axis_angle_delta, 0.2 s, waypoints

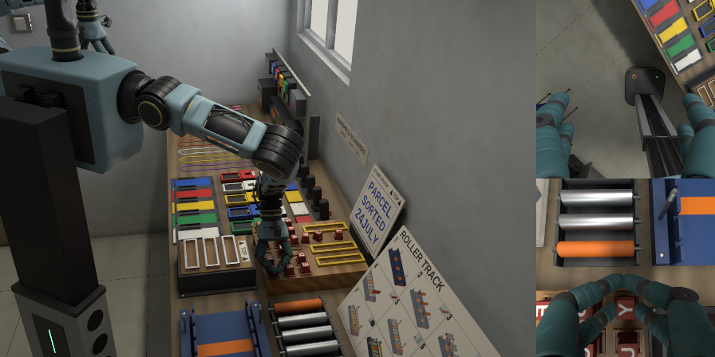R 209 -455 37, -37 -26 -89, -58 82 0, 0, tips 19 -8 127, 19 3 126, -19 15 130, -19 -15 130. L 352 212 464, 0 0 -100, 0 -100 0, 112, tips 19 66 131, 19 -66 131, -19 -66 131, -19 66 131. Base. Camera -768 -871 911, 79 36 -49, 42 -91 2

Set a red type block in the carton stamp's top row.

right position: 0.0 0.0 0.9; thumb: 0.0 0.8 -0.4; index: 0.0 -1.4 -0.8; middle: 0.0 -2.8 -1.5; ring: 0.0 2.8 -1.5
left position: 0.0 0.0 0.0
